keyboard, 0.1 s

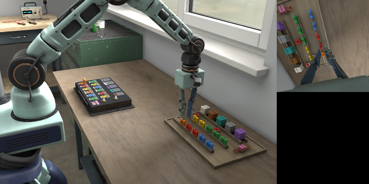R 194 550 1009, 0 100 -1, -91 -1 -41, 21. Base. Camera 645, 0 41 91, 100 0 0

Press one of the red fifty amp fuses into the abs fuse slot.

> d3 f5 s3
